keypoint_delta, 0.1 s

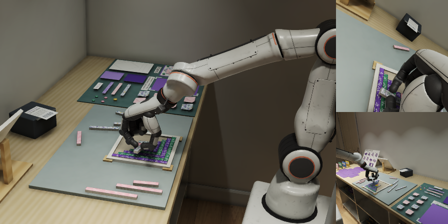R -50 730 1250, 2 100 0, -88 2 47, 1, tips 25 49 155, 26 79 157, 10 64 89, -14 60 80, -31 59 72. Base. Camera 782, 2 43 90, 100 -6 0

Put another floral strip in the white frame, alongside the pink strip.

R489503531495499506501499498t501507497i501494497m500500500r500502499l501499500 B500500500
